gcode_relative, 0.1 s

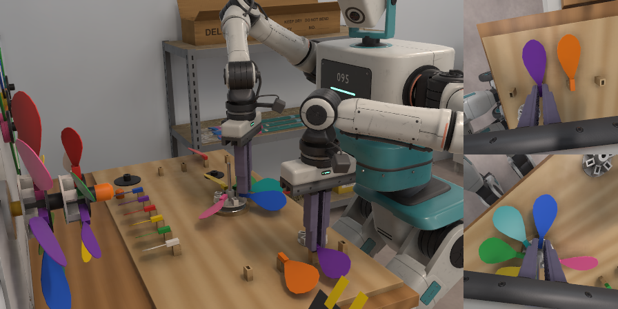R 432 22 74, 0 0 -100, 73 69 0, 13. L 415 300 59, -1 -6 -100, 100 -1 -1, 8. Base. Camera 884 1029 533, -37 -87 -33, -91 40 -4

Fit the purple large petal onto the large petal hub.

T1 G91 G1 X0.1 Y-0.5 Z20.5 A0.0 B0.0 C0.3 S12.6
T2 G91 G1 X0.7 Y-4.3 Z8.3 A0.0 B0.0 C0.0 S7.8
